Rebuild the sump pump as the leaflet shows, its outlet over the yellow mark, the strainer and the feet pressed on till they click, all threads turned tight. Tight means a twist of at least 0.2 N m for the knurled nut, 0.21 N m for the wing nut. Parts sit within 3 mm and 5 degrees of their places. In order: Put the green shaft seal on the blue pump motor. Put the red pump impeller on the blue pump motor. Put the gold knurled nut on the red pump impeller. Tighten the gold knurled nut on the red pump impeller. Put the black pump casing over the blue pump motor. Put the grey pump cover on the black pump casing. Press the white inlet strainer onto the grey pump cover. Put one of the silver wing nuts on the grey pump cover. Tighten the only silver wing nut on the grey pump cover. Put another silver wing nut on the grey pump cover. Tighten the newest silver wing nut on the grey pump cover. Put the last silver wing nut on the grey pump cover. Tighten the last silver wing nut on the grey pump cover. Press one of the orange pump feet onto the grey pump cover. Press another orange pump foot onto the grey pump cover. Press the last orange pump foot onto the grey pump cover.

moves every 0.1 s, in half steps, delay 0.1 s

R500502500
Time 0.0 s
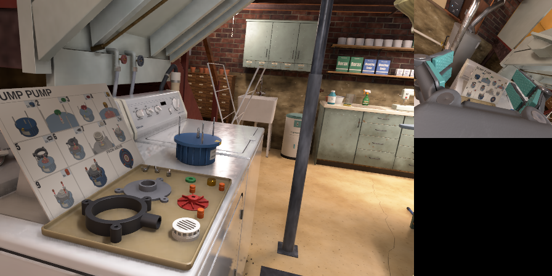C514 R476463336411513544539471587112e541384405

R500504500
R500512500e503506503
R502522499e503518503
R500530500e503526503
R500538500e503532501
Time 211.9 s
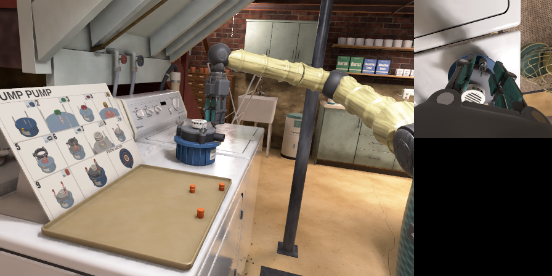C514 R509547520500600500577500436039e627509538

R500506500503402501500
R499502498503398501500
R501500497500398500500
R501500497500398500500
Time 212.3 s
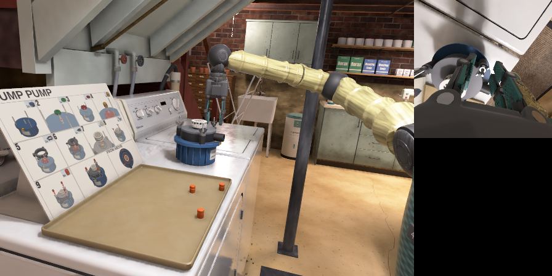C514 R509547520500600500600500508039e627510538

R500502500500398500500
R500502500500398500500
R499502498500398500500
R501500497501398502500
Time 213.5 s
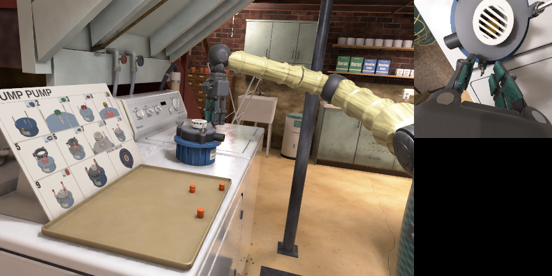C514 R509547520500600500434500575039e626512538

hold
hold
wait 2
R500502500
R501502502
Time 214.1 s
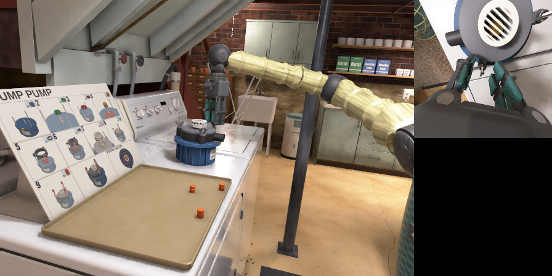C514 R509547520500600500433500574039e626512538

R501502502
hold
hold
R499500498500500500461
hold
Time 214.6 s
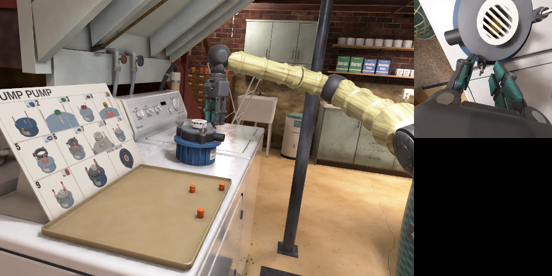C514 R509548521500600500433500574039e627513538

hold
hold
hold
hold
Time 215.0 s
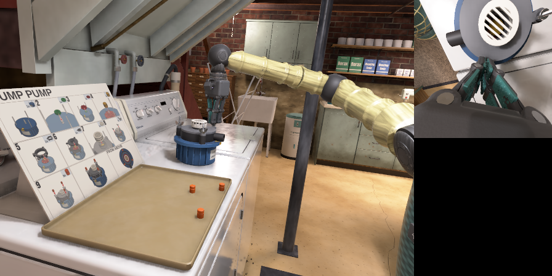C514 R509547521500600500433500574003e626513538

hold
R499504503501528502500
R499504503500570500500e498504501
R499504503500594500500
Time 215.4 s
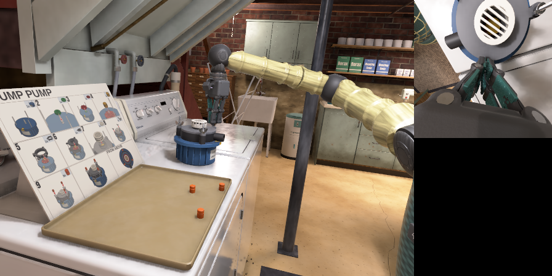C514 R509547520500600499453501588003e626513538

R499504503502602499500
R497504503502604499500
R498504505502604499500
R498504505502604499500
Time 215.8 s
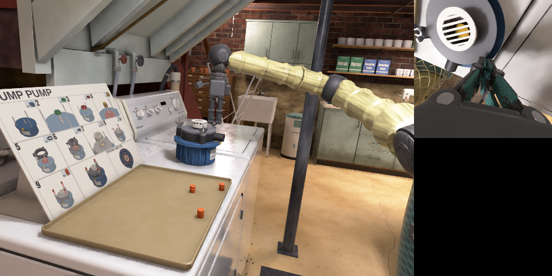C514 R509547520500600499518501598003e627513538

R498504505500604500500
R499504504500604500500
R500504506499604498500
R500504506499604498500
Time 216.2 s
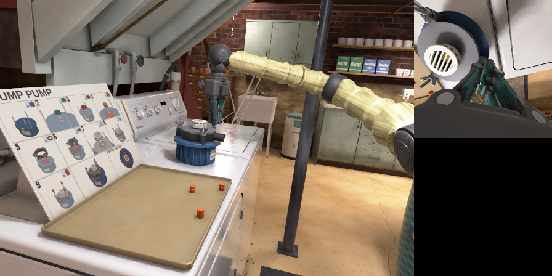C514 R509547520499600500582501557003e627512538

R500504506499604498500
R502504506499604498500
R503504508499604498500
R503504508499604498500
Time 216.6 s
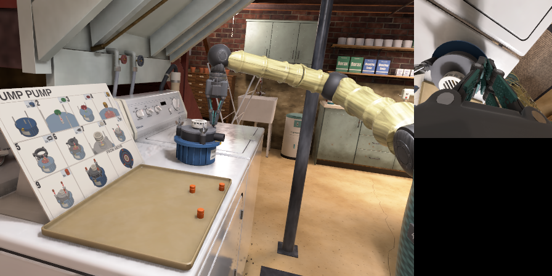C514 R509547520499600500596501474003e627510538

R505506507499604498500
R505504507500580500500
R506504506500538500500
hold
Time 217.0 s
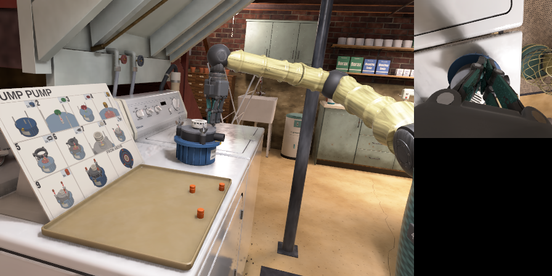C514 R508547520499600500569501428003e627509538

hold
R506504504500502500533
hold
R506504504
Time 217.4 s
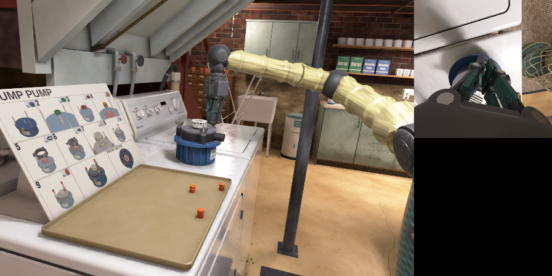C514 R509548521499600500567500426029e627509538

hold
R498500494500492500500
R497498492502456499500
R496498495502418499500
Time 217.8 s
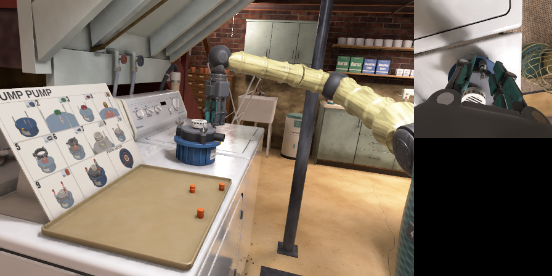C514 R509548521499600500572500431039e628510538

R499500496500402500500
R501502497500400500500
R504502499500400500500
R503500501500398500500
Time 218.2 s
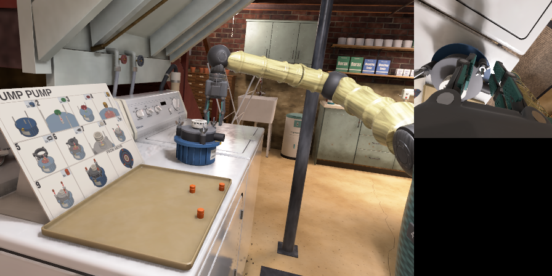C514 R509548521500600500600500498039e627510538

R501502502501398502500
R501504502501398502500
R502502499500398500500
R501500496502398499500
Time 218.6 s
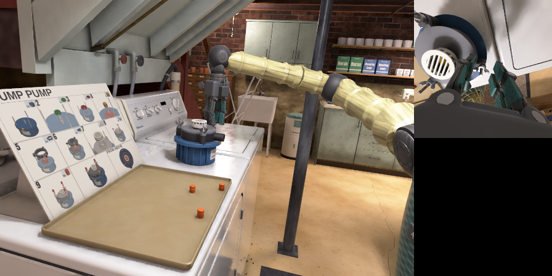C514 R509548521500600500565500576039e627512538

R501500496502398499500
R501500496500398500500e496508501
R499500496500398500500
R499500498500398500500
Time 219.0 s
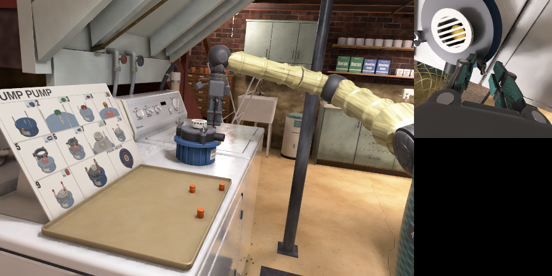C514 R509548521500600500493500600039e626513538

R500500500500398500500
R500502500500404500500
R500502500501438502500
R499500498501476502500
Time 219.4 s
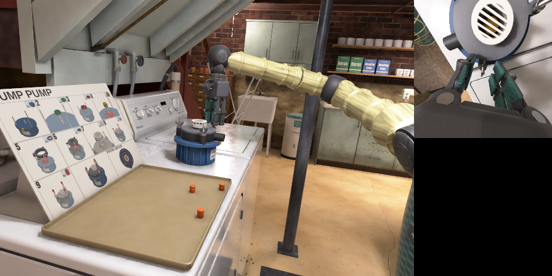C514 R509548521500600500436500577039e626513538

R501500497500496500500
hold
R501500497500500500461
hold
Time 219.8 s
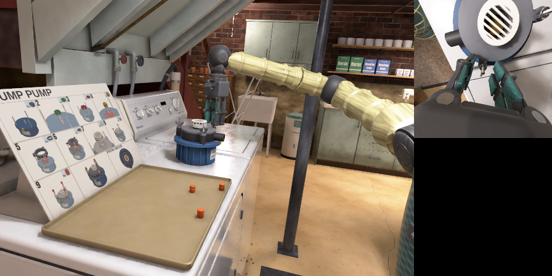C514 R509548521500600500432500574039e627514539

R499500498
hold
hold
hold
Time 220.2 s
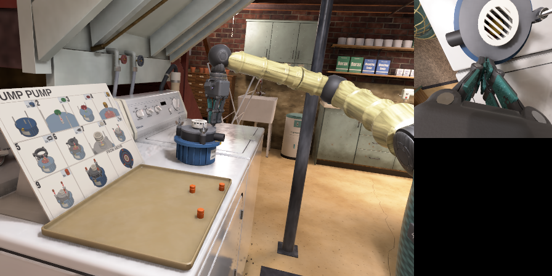C514 R509547521499600500432500574003e627514539

R499504498500506500500
R499504498500540500500
R499504498500580500500
R500504500500598500500
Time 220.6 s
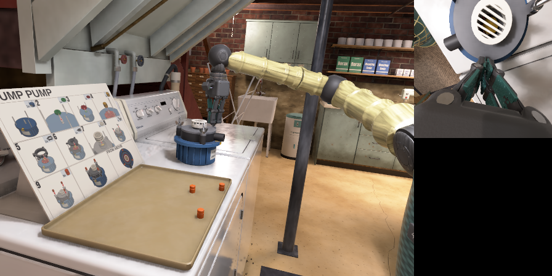C514 R509547521499600500457500590003e627513538

R500504500500604500500
R498504501499604498500
R498504501499604498500
R499504503500604500500
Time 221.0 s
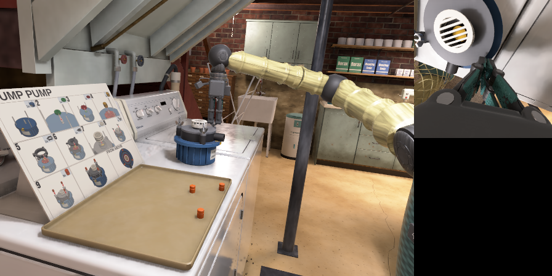C514 R509547520499600499533501594003e627513538

R499504504501604497500
R499504504499604498500
R499506504499604498500
R499506504499604498500
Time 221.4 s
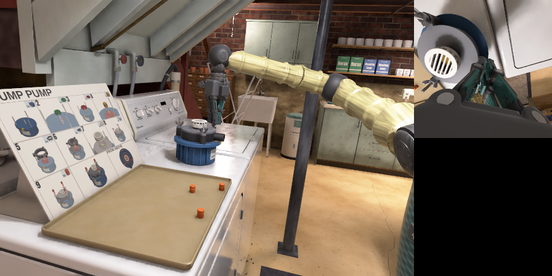C514 R509547520499600500590501544003e627512538

R500506506499604498500
R500506506499604498500
R500506506499604498500e496498499
R500506506497604499500
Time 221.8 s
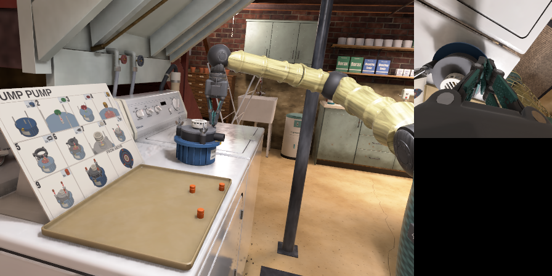C514 R509548520500600500597501477003e627510538

R501506508498600501500
R501506508500568500500
R503506508500530500500
hold
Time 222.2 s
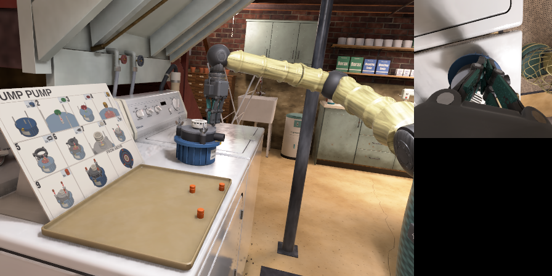C514 R508548520500600500568500427003e626509538

hold
R502506506500500500533
hold
hold
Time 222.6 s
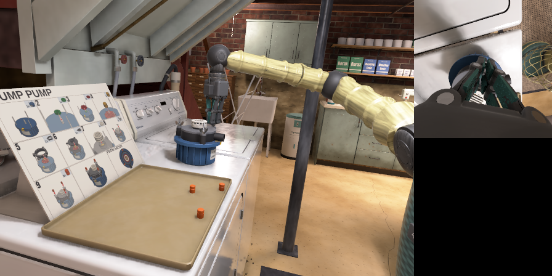C514 R508548521500600500567500426014e626509538

hold
R501500497502498499500
R501498496502466499500
R500498494501424502500
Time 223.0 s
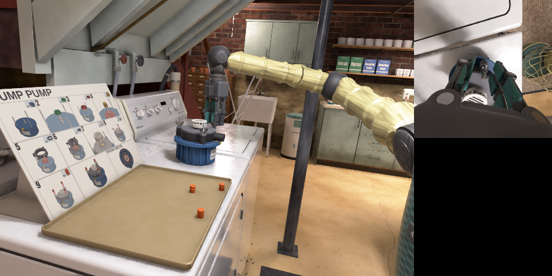C514 R509548522500600500575500434039e627510538

R501500496501402502500
R503500497500398500500
R504500499502398499500
R502502499500398500500
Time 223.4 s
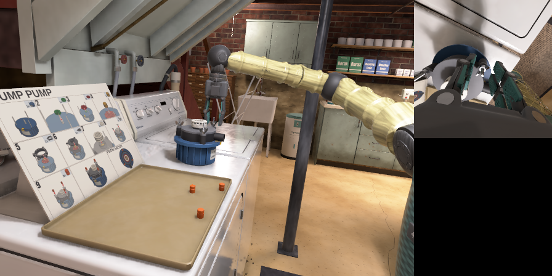C514 R509548521500600500600500504039e627511538

R502502499500398500500
R502502499500398500500
R501502497500398500500
R499500498500398500500
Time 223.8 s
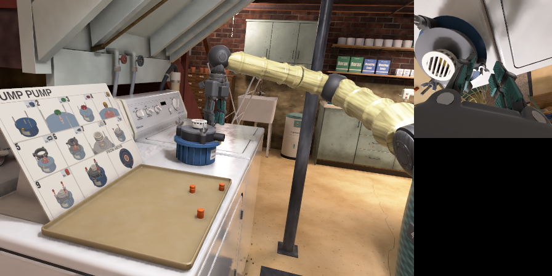C514 R509548521500600500575500566039e627512538

R499500498503398501500
R501500497503400501500
R501500497500400500500
R499500498500398500500
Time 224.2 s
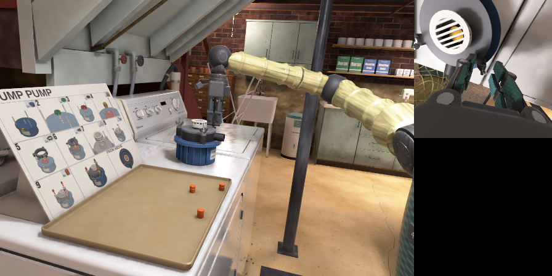C514 R509548521500600500507500600039e627513538

R499502498500398500500
R499502498500400500500
R499500498500430500500
R501500497500470500500
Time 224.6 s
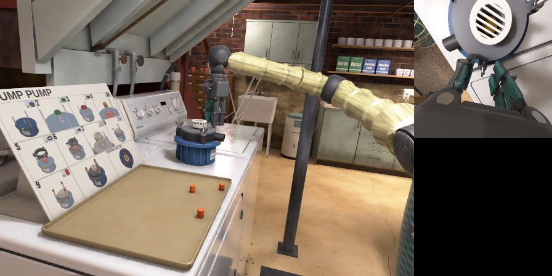C514 R509548521500600500435500576039e626513538

hold
hold
R499500498500502500461
hold
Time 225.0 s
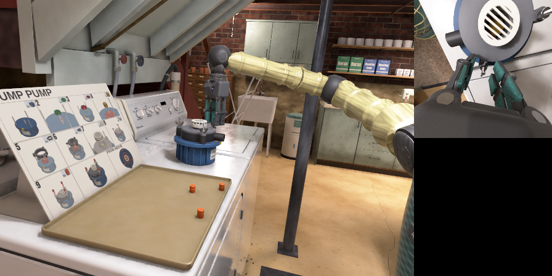C514 R509548521500600499433500574034e627513538

hold
hold
hold
R502504499500530500500
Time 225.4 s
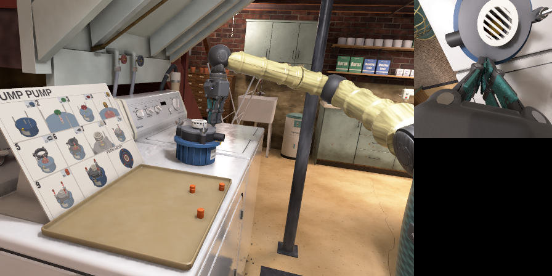C514 R509548521500600500433500574003e626513538

R502504499500572500500
R500504500500596500500
R500504500500604500500
R500504500500604500500
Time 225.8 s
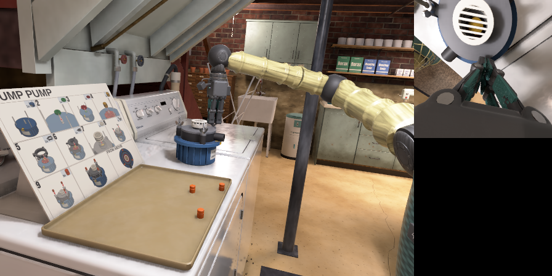C514 R509548521500600500481500598003e627513538

R500504500500604500500
R499504503500604500500
R499504503500602500500
R499504504500602500500e500500500
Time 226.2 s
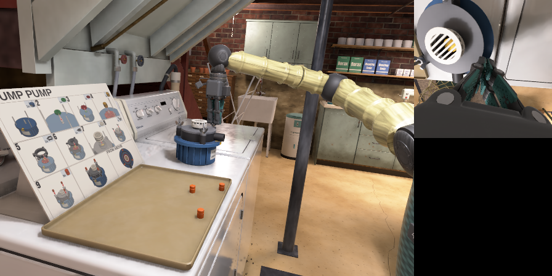C514 R509548520499600500556501583003e627512538

R499504504499604498500
R499504504499604498500
R500506506499604498500
R500506506499602498500
